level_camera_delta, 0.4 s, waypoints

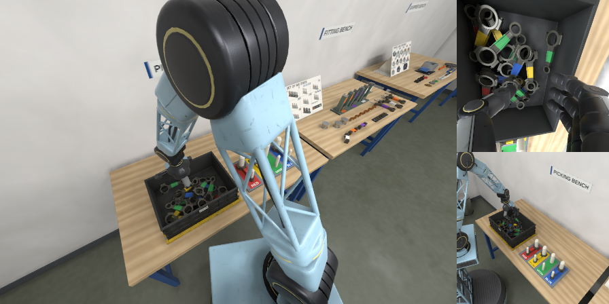R -227 705 480, -7 97 22, -55 -22 80, 64, tips 0 -45 176, 30 43 178, 0 43 178, -30 43 178. Base. Camera 1670, 0 74 68, 100 0 0

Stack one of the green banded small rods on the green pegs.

R567498528489451518500t500500500i500500500m500500500r500500500 B500500500
